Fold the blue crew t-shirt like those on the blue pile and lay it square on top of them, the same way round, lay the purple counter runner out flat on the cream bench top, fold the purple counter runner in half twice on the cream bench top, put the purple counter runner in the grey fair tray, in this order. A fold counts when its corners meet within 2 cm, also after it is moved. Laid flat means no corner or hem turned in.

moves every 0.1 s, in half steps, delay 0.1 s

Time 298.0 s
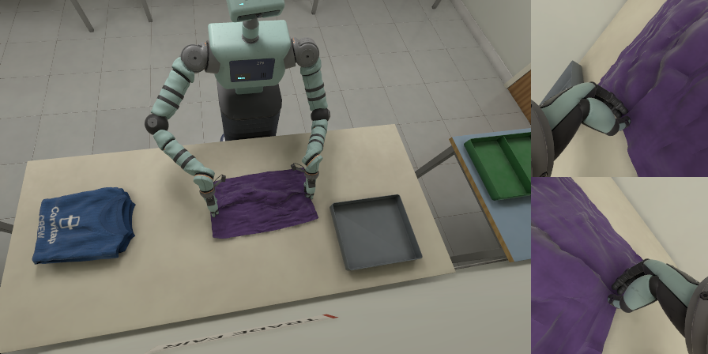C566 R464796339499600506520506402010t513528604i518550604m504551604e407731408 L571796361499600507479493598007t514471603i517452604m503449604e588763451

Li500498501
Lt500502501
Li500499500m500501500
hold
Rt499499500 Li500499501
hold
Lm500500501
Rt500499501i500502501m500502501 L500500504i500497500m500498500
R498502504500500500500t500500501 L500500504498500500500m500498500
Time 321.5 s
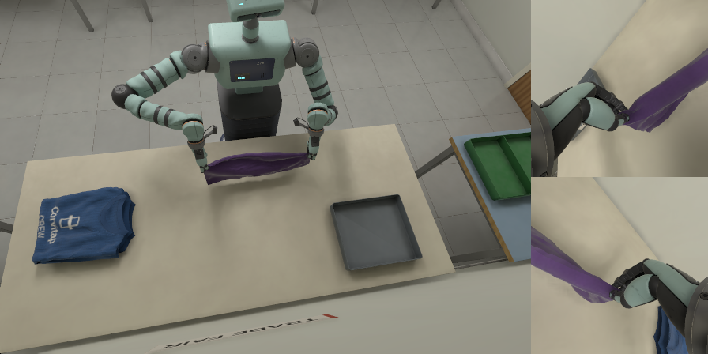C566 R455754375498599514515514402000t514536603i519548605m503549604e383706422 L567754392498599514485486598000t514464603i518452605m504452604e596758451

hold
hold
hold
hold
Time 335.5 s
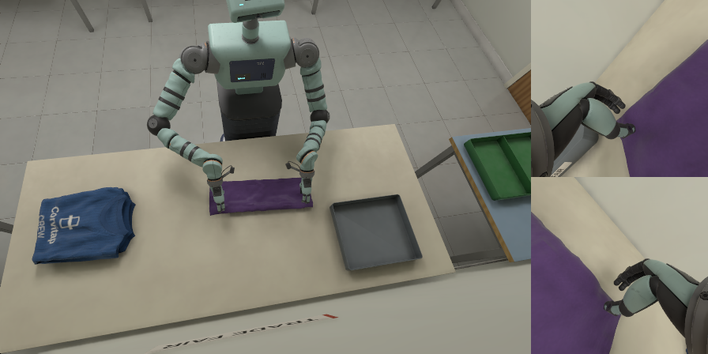C566 R470785343502599488512488401033t512517605i518562606m503562605e404737414 L565784355502599488485512598032t513483605i518438606m503438606e588763451

R482496544504504500500t501499500i500501500m500501500 L510496542504500500500t500501500i500499500m500499500
R482498544504504500500 L510498542504500500500t500501500
R480496544504504500500t500499500i500501500m500502500 L512498544504500502500t500501500i500499500m500499500
R480496544504504500500t500499500m500501500 L512496544504500502500t500501500i500499500m500499500
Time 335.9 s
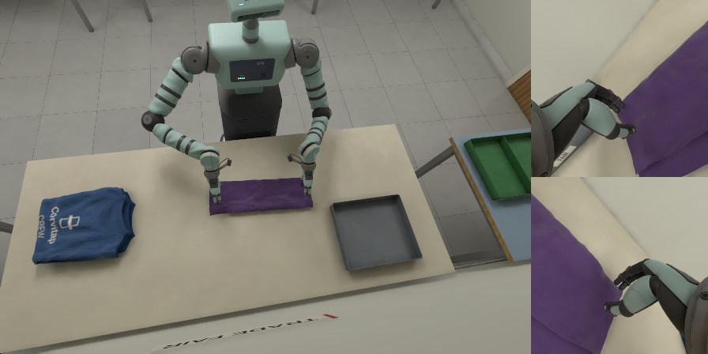C566 R466785353502600491509491401035t513516605i518563606m503563606e397737418 L567785364502600491485509598034t512484605i518437606m503437606e591765458

R482496544504504500500t500499500i500501500m500501500 L510494542504500500500t500502500
R482496540504504502500t500499500 L508496540504500500500i500499500m500499500
R484498536504504502500t500499500i500501500m500501500 L508498536
R488498528 L508498526502500500500
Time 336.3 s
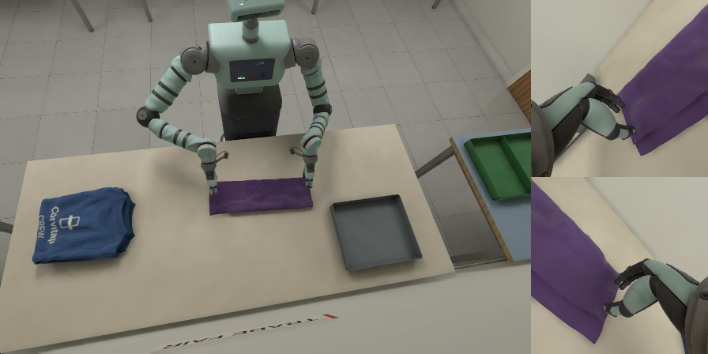C566 R462784362501600494506494400036t513515605i518564606m503564606e393736423 L569784373501600493485507599037t512486605i518436606m503436606e593767464

R492498520502502500500 L506496518
R496496510 L502496510
hold
hold
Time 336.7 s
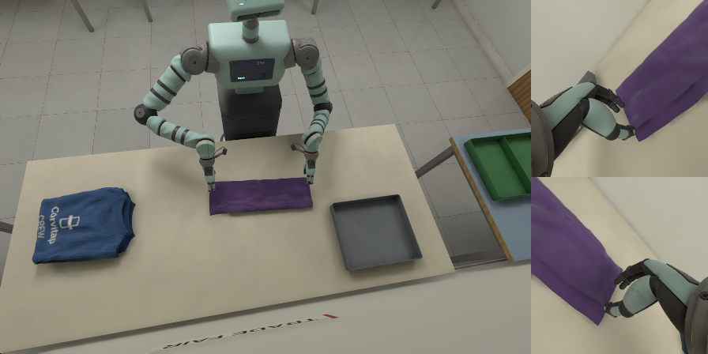C566 R460784365501600495505495400037t513514605i518564606m503565606e391736424 L569784376501600494485506599037t512486605i518436606m503436606e593767466

hold
hold
R502506502 L500506500
R502514500e504502498 L500514498500502500500
R502520498 L500520498500504500500
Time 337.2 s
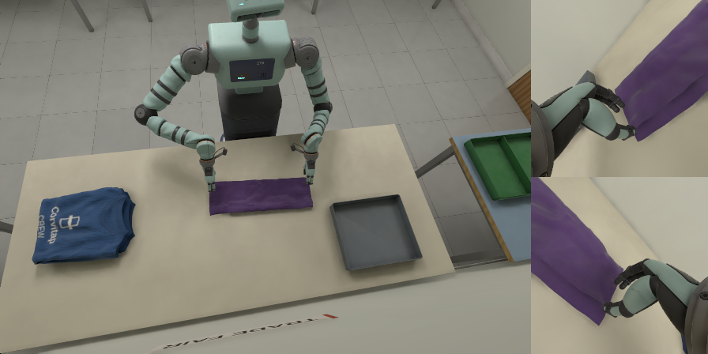C566 R460786365501600495505495400037t513514605i518564606m503565606e392736424 L569785376501600494485506599037t512486605i518436606m503436606e593767466

R502520498500498500500 L500522498500504500500
R502522498 L500522496500504500500
R502522498 L500522496500504500500
R502520498498498500500 L500520498500504500500
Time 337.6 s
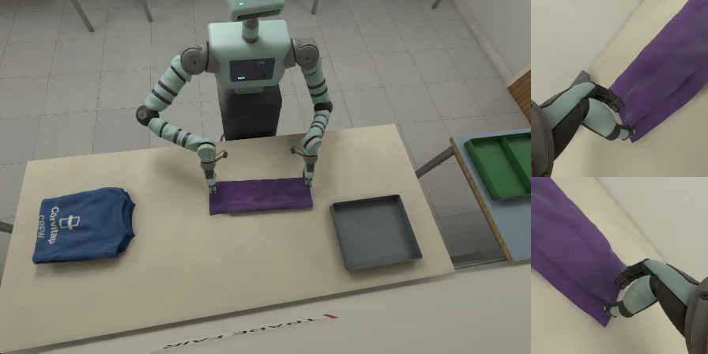C566 R461791364501600495506495400037t513514605i518564606m503565606e393738424 L569791375501600495488506599037t512486605i518436606m503436606e594767467

R500516498 L500516498
R500510500 L500510500
R500506502 L500506500
R502504502 L500504502
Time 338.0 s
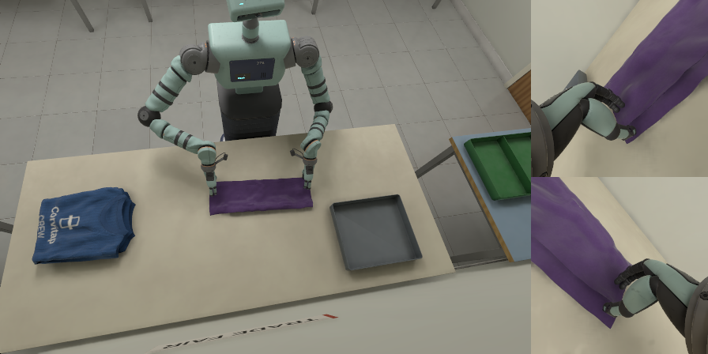C566 R461795364501600494507494400037t513514605i518564606m503565606e394740425 L569795374501600495489505599037t512486605i518436606m503436606e594767467

R502502502 L500502502
R500502502 L500502502
R500504502 L500504502
hold
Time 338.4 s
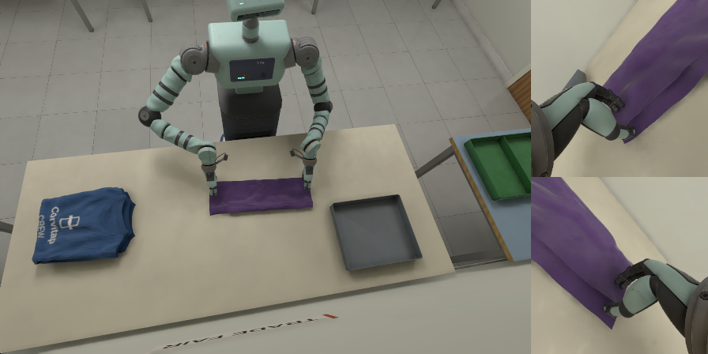C566 R461796364501600494507494400037t512515604i518564606m503565606e394741425 L569796374501600495489506599037t512485605i518436606m503436606e594767467

Rt501501500i500499500m500499500 L500502500t501499500i500501500m500501500
R498504498m500498500 L500502498
Rt501502500i500497500m500497500 L500502498t501497500i500503500m500503500
R500504496t501508499i500495499m500497499 L500502496t501492499i500506499m500503499
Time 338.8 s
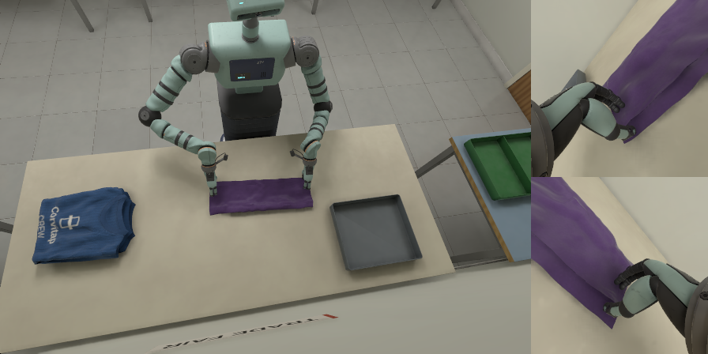C566 R461796364501600495507495400036t512515604i518563606m503563606e394740425 L569796374501600495489505599036t512485605i518437606m503437606e594767467

R500504496t501516497i499490498m500495498 L500502496498500500500t501484497i500510497m500505498
R500504496t502523495i499486497m500493498 L502502496t502478494i499514496m500507498
R500502496t502519495i500488497m500493499 L502500496t502482495i499511497m500507499
R500500498498500500500t501512496i500491497m500494499 Lt501488496i500509498m500506499
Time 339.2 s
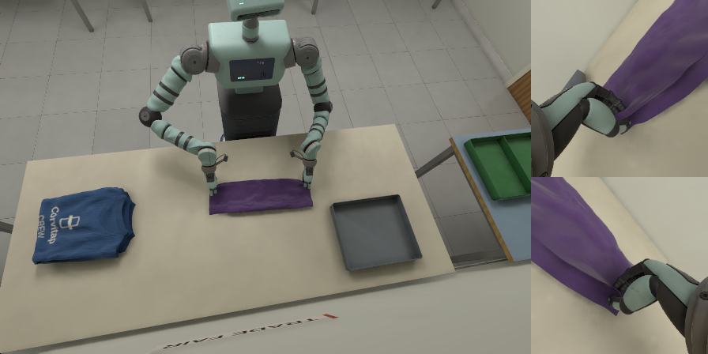C566 R461796362501600495507495400007t514534601i517551603m503556603e395741424 L570796373501600494489506599006t514466600i517450603m504445604e594767466

R500498500t501507498i500494499m500495500 L500496500t500494498m500504499
R500498500t500505499 L500498498498500500500t500496499i500505499m500503500
R500498498m500498500 L500498498t500497500i500504500
R500498496t500503499m500498500 L500498498t500498500
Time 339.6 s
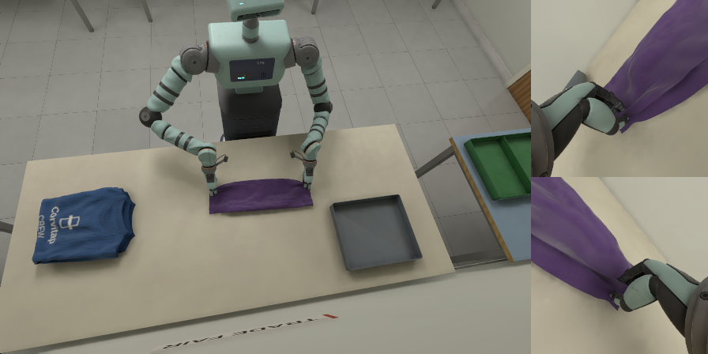C566 R461796362501600494507494400002t514535601i517548603m503551603e395741424 L570796372501600493489507599003t514465601i518452603m503448604e594767466

Rt500502500 L500498496t500496499i500505499m500503500
R500498498498500500500i500497500m500499501 Lt500496499
R500498496t500505499i500495499m500498500 L502500498t500494499i499505499m500503500
Rt501511496i500492497m500496499 L502500498t500490497i499508498m500504499
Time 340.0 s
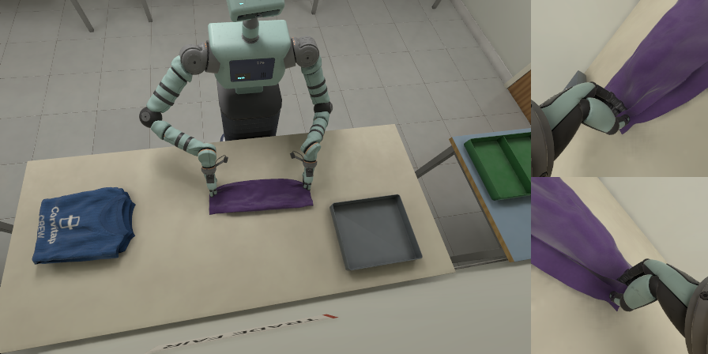C566 R461796361501600493507493400002t514534602i517548604m503550604e395741424 L570796371501600493489507599003t514466602i518452604m503449604e594767465

R500500498t500510496 L500500498498500500500
Rt500507498i499494498m500498500 L500500498t500493498i500506498
Rt500505498i499495498 Lt500496499i500504498m500503499
Rt500504499i500496499 Lt500498500i500503499m500502500
Rt500502500i500497499m500499500 Lt499500500i500501500m500501500
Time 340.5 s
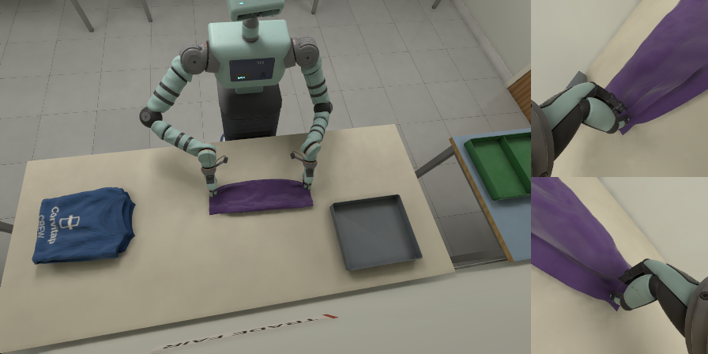C566 R461796361501600493507493400001t514535602i517548604m503549604e395741424 L570796371501600492489508599002t514466603i517453604m503450605e594767465

Rt499500501i500498500m500500501 Lt499501501i500501500
Rt499499501i500499500 Lt499502501i500501500
Rt499498501m500501501 Lt500502501
hold
Rt499497501i500500501 Lt500502500i501500500
R500500502504500500500 L500500504i500499500m500499500
R500500500510500500500 L500500506t500504501i500497501m500498501
R500500500516500500500 L500500506502500500500t500507501i500493500m500495500
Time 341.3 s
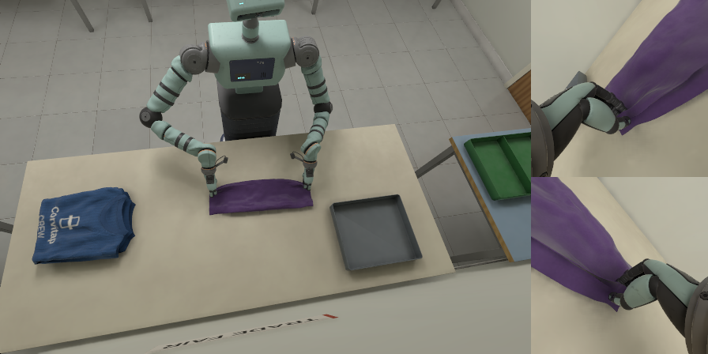C566 R461796360501600494507494400003t513533603i518548605m503549604e395741424 L570796371501600492489508599005t513469603i518452605m503450605e594767465

R500500500518500502500m500500501 L500500506i500495500m500497500
R500502500518500502500 L500500506t500510501i500494500m500494500
R500500500518500502500 L500500506i500497500
R500502502520500502500 L500500506t500511501i500496500m500493501
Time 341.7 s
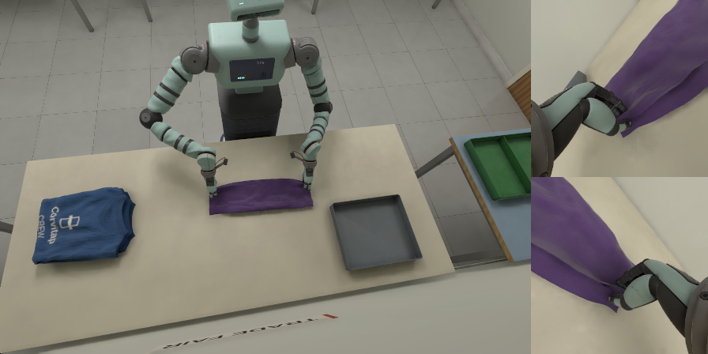C566 R461796360500600508507508401005t513531604i517547605m503548605e397738419 L569796372501600493489507599017t513475604i518445605m503444605e594767466

R500502502520500500500 L500500506502500500500t500510501m500497500
R500500502516500500500 L500500506t500512500i500496500m500497500
R500500502512500500500 L500500506
R500500504508500500500 L500500508t500510500i500496500m500497500
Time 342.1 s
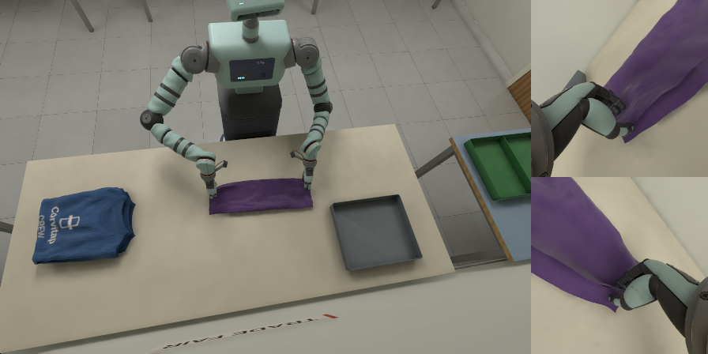C566 R461796360499598520507520402004t513531604i517547605m503548605e399736417 L569796373501600494489506599030t513483604i518441605m503440605e594767466

L500500508t500508500
L500496508
L500492508t500503501
L500488506t500494500i500503500m500502500
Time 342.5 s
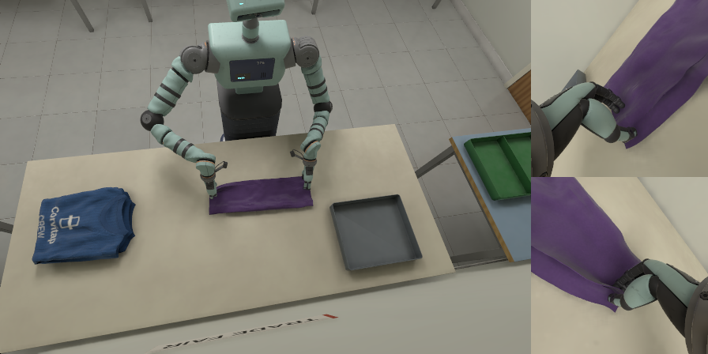C566 R461796360499598522507522403004t513531604i517547605m503548605e399736416 L569796374501600494489506599041t513491604i518438605m503437605e594768467

L500488506t501484499i500508499m500504499
Lt501477495i500512497m500506498
Lt500499500i500497500m500498500
L500496502m500496501
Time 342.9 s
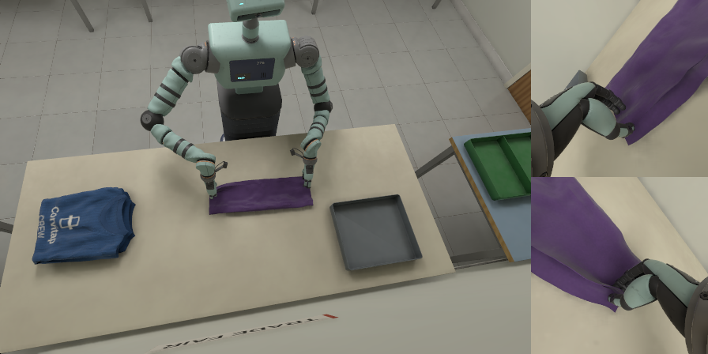C566 R461796360499598522507522403004t513531604i517547605m503548605e399736416 L569794375501600494489506599017t513474602i518447603m503442604e594768468

Lt499510502
hold
hold
L498498506
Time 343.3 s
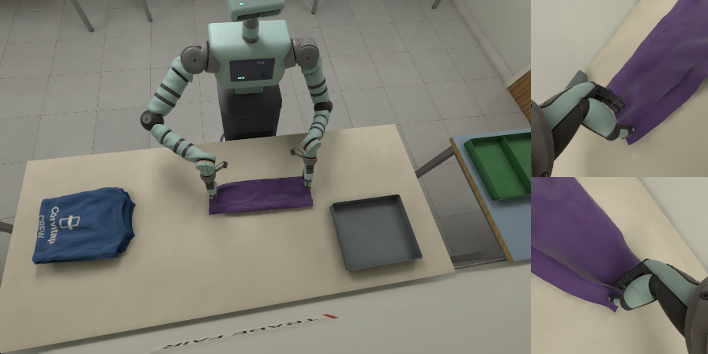C566 R461796360499598522507522403004t513531604i517547605m503548605e399736416 L569794375501600494489506599033t512484604i518438605m503437605e594767468

R500502504t500499500i500501500m500501500 L498500510
Rt500497500i500504500m500503500 L498500512
R500500506 L498500512
Rt500496501i500506501m500505501 L500500508
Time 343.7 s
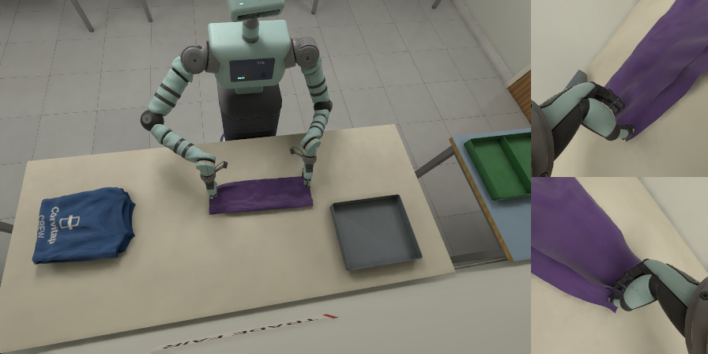C566 R461796361499598522507522403008t513528604i517549605m503549604e399736416 L569795377501600494489506599033t512484604i518438605m503437605e594768470

R498500504t500497500i500506500m500505501 L500502504
Ri501506501m500505501 L500502502
Rt500499500i501506501m500505501 L500502500
Ri501506501 L500504500
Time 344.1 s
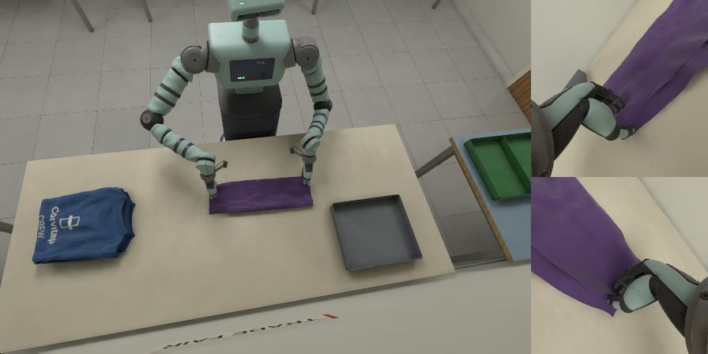C566 R461795361499598522507522403013t513526604i518551604m503552604e399736417 L569795377501600494489506599033t512484604i518438605m503437605e594768470

R500502502m500504502
Rm500504502 L500500502
Ri500505502 Lt500499500i500501500m500502500
L500500500t501493500i500504500
Rm500504502 L500500498t502485497i500509498m500505499
L500500496t502478494i499513497m500507498
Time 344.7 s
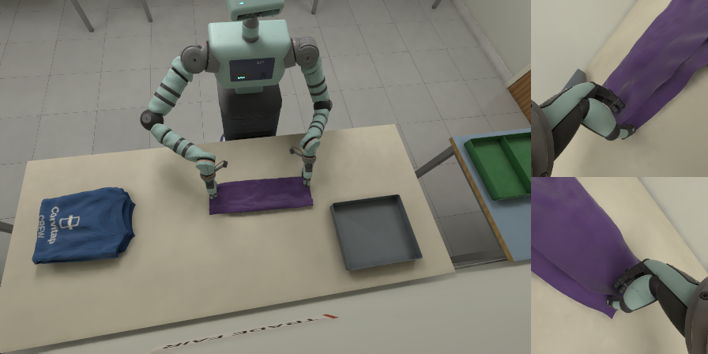C566 R461795361499598522507522403015t513525605i518553605m504554605e399736417 L569796377501600494489506599028t513481604i518441605m503439605e594768470

L500500496t502481494i499512497m500508498
L500498496t501489497
Ri500506501 L500498496498500500500i500504499m500504499
Lt498516505i501492503m500497502
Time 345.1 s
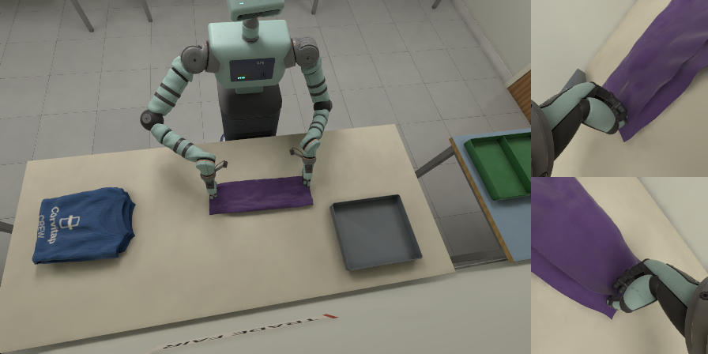C566 R461795361499598522507522403015t513525605i518553605m504553605e399736417 L569796376501600494489506599000t515462599i517452602m503447603e594768469

L500498498t498514505i501494503m500498502
L502496496i501495502
Rm500504502 Lt499505502i500500501m500501501
L500500498t500499500i500502500m501500500
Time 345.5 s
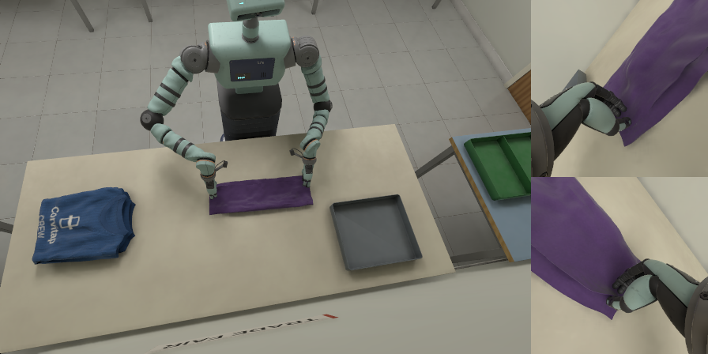C566 R461795361499598522507522403015t513525605i517553605m504553605e399736417 L569796375501600493489507599013t513472604i518446605m503446605e594768469

Ri501506502 L500500498498500500500t501490497i500507498m500503499
Rm499504502 Lt501484495i499510496m500505498
Lt501489497i499507498m500504499
Lt500496499i500502500
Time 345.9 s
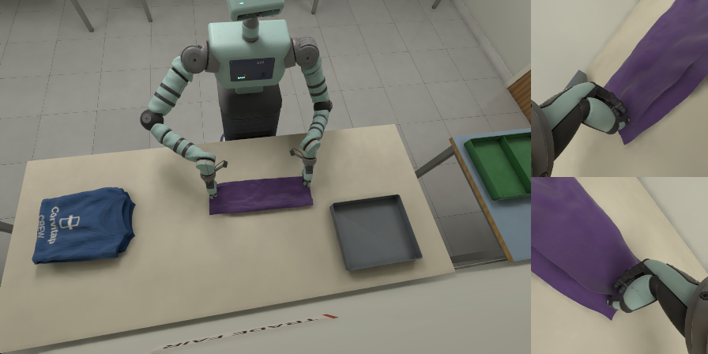C566 R461795361499598522507522403016t513525605i518553606m503554605e399736417 L569796375501600493489507599000t514462601i517454603m503449604e594768469

L500498500t500501501i500500501m500500501
Ri501506501 Lt500503501
Lt500504502i500499501
Rm500503502
Lt500503501
Lt500503501i500499500
Lm500499501
L500500500t500503501
Lt500504501i500499500
Ri500505500m500504501 L498500500
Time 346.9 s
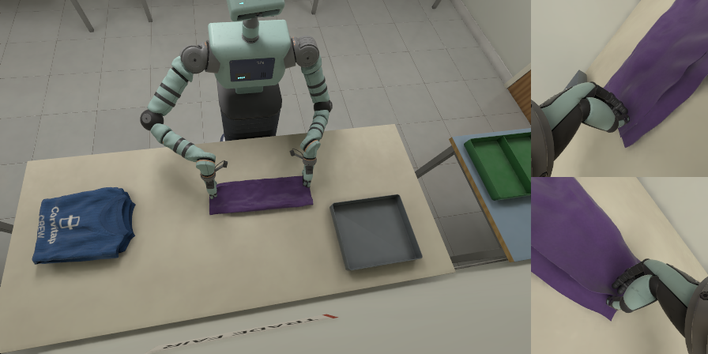C566 R461795361499598522507522403016t513525605i518554605m503553606e399736416 L569796374501600492489508599002t513466603i517451605m504451605e594768468

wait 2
Li500499501
R498504502502500502500t500502500i500502501m500501501 L500498502
R498504500504500502500t501508498i500497500m500498500 L500494502t500506502i500498501m500497501
R500504500506500500500t501515495i500492498m500495498 L500490504498500500500t500508502i500496500m500496501
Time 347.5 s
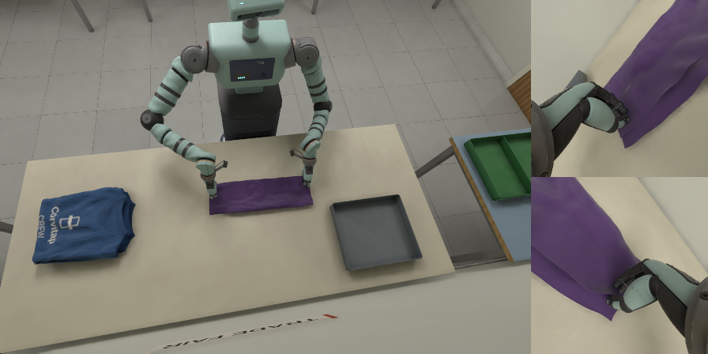C566 R461795361499598522507522403015t513526605i518554605m503553605e399736416 L569796374501600493489507599003t513466603i517450605m504451605e594768468

R500502500508500500500t502521492i499488496m500493498 L498488504t500507501
R498502500506500500500m500495498 L498490506498500500500t500506500i500496500m500496500
R498500500506500500500m500496499 L498492506t500505500i500497500
R500498500506500500500i500492497 L500496508498500498500t500504500i500496500m500497500
